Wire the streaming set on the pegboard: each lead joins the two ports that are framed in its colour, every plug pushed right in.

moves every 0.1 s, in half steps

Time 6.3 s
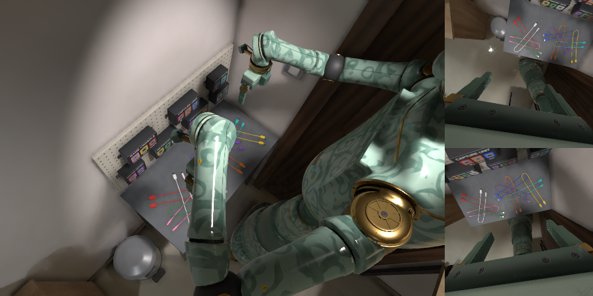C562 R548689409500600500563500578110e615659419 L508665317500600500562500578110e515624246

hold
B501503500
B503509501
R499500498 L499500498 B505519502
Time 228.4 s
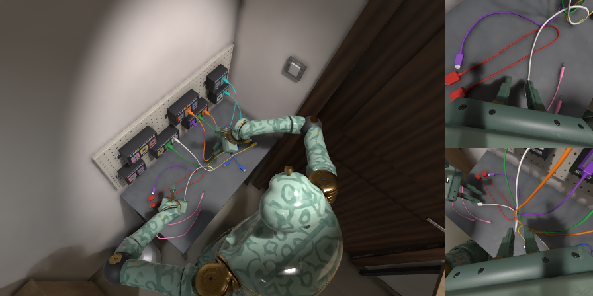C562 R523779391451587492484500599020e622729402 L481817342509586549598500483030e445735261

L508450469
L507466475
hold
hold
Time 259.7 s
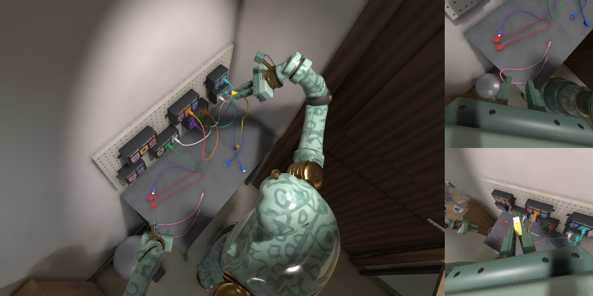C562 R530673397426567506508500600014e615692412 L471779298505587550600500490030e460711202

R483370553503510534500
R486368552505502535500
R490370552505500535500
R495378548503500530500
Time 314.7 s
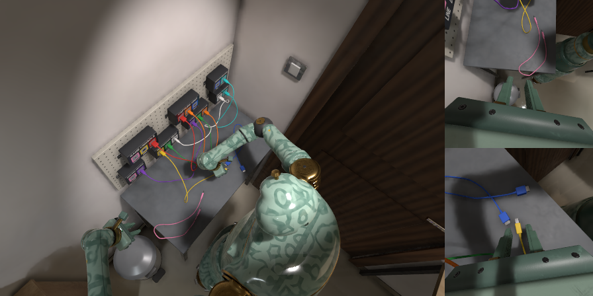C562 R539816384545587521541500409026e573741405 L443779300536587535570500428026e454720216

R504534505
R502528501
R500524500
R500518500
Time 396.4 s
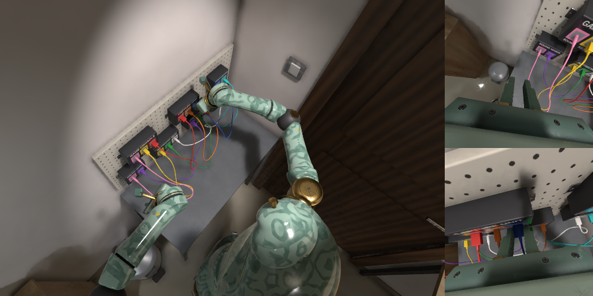C562 R499743429458584534563500578020e591714399 L460739317455587522543500590018e452687241

R488504509507500511500
R488502509503498506500
R488502509500498500500
R486502508
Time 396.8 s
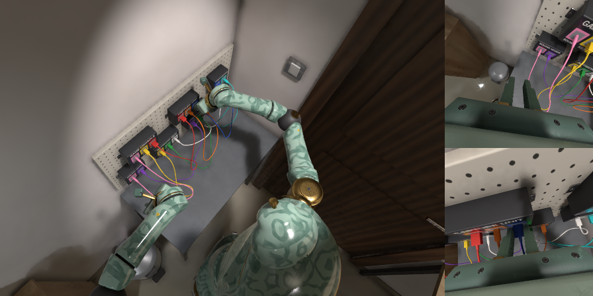C562 R499743429457583535562500578020e591714399 L460738317455587522543500590018e452687241

R486502508501500503500
hold
hold
R485502510
R484502512
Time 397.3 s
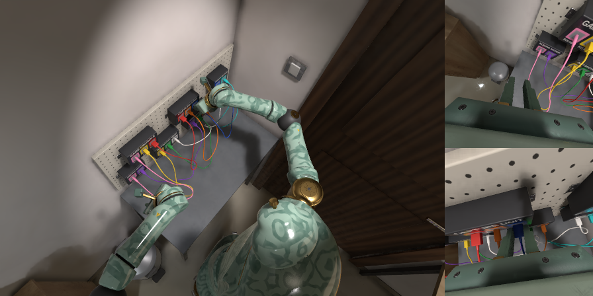C562 R499743429457583535563500578020e591714399 L461738317455587522543500590018e452687241

R483504513511496509500
R483506513516496512500
R483502513499500502500
R483500513480504491500
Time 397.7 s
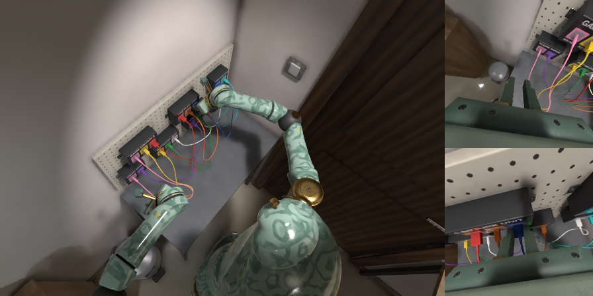C562 R499743429457584533562501578020e591714399 L461738317455587522543500590018e452687241

R482502510490502497500
R484504511512500512500
R484504512514498513500
hold
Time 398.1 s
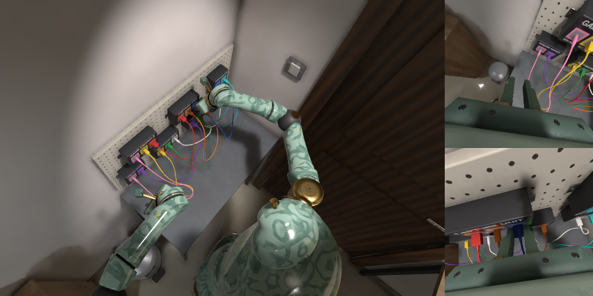C562 R499743429456583535563501578020e591714399 L461738317455587522543500590018e452687241

hold
hold
hold
hold
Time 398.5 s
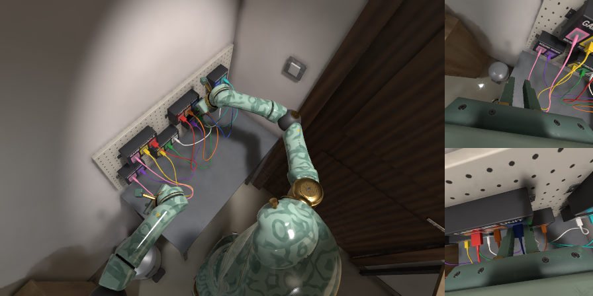C562 R499743429456583535563500578020e591714399 L461738317455587522543500590018e452687241

hold
R490502506502500501500
R497500501500498500510
R498500499500498500507
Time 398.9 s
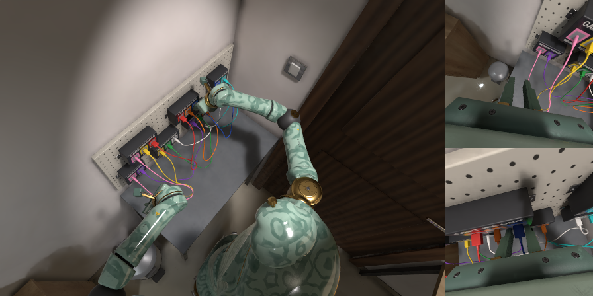C562 R498743429457583534562500578030e591714399 L460739317455587521543500590018e452687241

R499500497
R506498494
R511496493
R507498495
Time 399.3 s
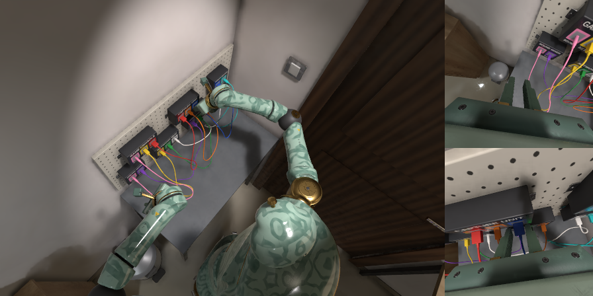C562 R500743428456583535562500578027e593714399 L460739317455587521543500590018e452687241

hold
hold
R501500498500500500473
hold
hold
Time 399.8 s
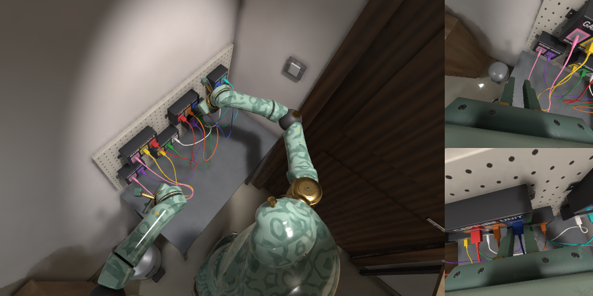C562 R500743428456583535562500578020e593714399 L460739317455587521543500590018e452687241

hold
hold
R501498498
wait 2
R497498501
R494498503
R493500505
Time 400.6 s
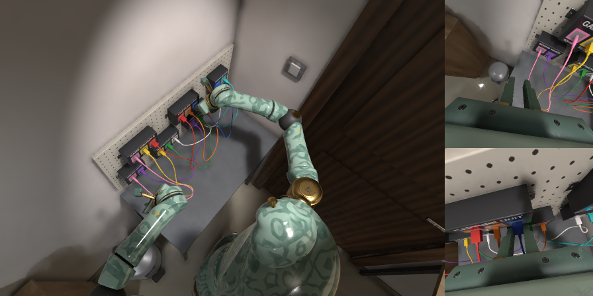C562 R500743428457583534562500578020e593714399 L460739317455587521543500590018e452687241

R489500507
R487500511e491496499
R484500512e491496499
Re496498500
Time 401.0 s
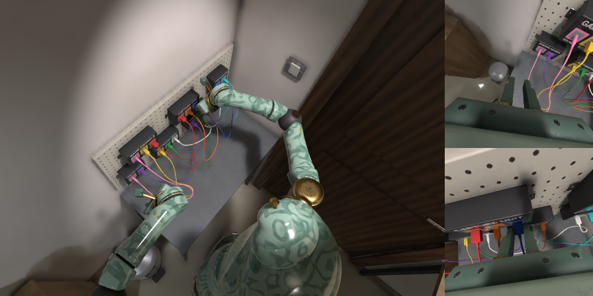C562 R500743428458584533562500579020e591713398 L461738317455587522543500590018e452687241

hold
hold
R492500507 L481514473500508500500
R497500501504502505510 L466528439500516500500e472544417
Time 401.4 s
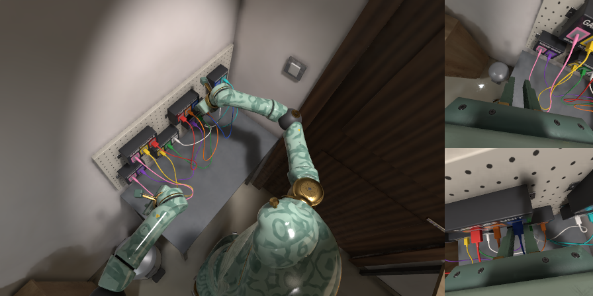C562 R500743428458584533562500579020e592713399 L459740315455586523545500589018e451689237

R498500499 L460536418501522498500
R499496497 L459538411501526498500
R515478490501500503500 L463536409500528500500
R528460479 L464536407500530500500
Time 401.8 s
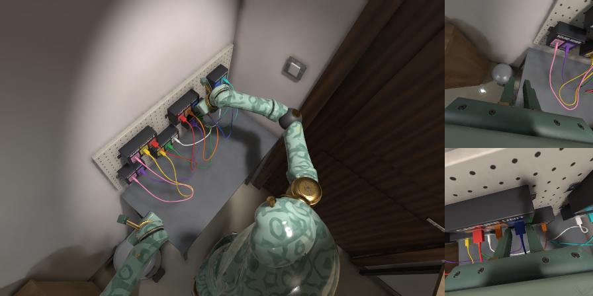C562 R500742427456583535562500578030e594712399 L450748295461587531562499579018e448702210

R548456461496498495500 L464536407500532500500
R566464443493494489500 L461538408500532500500
R576482429494484490500 L462536411500526500500
R581504417496474495500 L465534417499522502500
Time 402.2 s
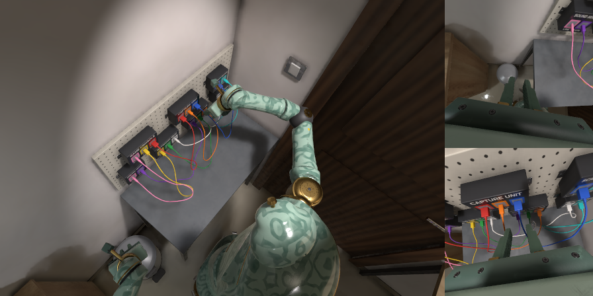C562 R513734415458586530558500582030e605709398 L441756275469587539578499563018e458711181

R570538416498470499500 L471528430499516502500
R555568421498468499500 L475522444500510500500
R538588432498468499500 L484512468
R525594441498472499500 L494504490
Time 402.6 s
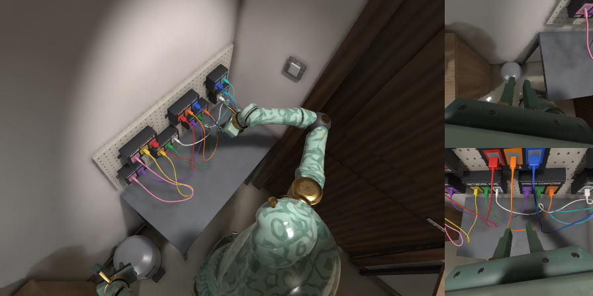C562 R525747398453586519537500593030e622711394 L436761263472586542583499556018e467712169

R517584455498480499500 L500500500
R513568466498488499500
R507538481
hold
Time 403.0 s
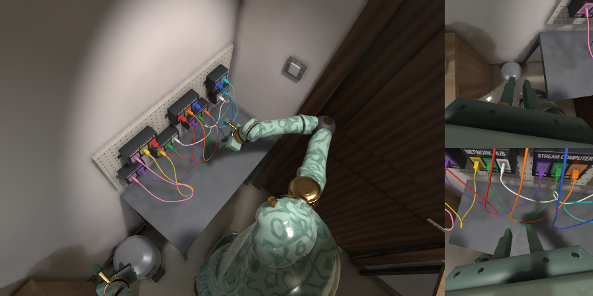C562 R528761391452586514528500596030e626713392 L436761263472586542583500556018e467712169

R501500498500498500500
hold
hold
hold
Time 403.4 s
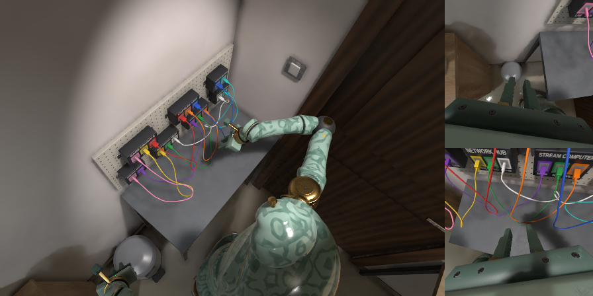C562 R528761391451586513527500596030e627713392 L436761263472587542583500556018e467712169

hold
hold
hold
hold
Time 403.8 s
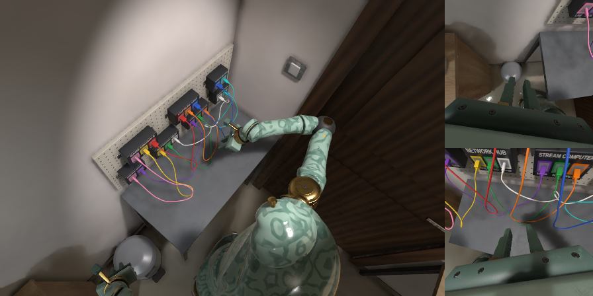C562 R528761391451586513527500596030e626713392 L436761263472587542583500556018e467712169

hold
hold
hold
hold
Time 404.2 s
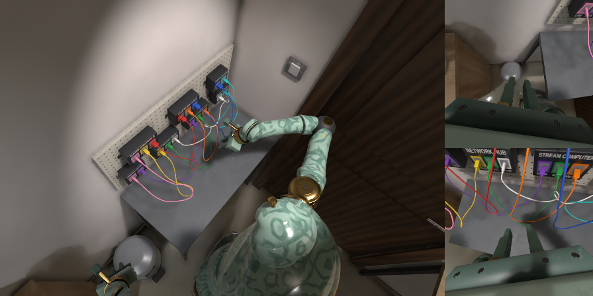C562 R528761391451586513527500596030e626713392 L436761263472587542583500556018e467712169

done
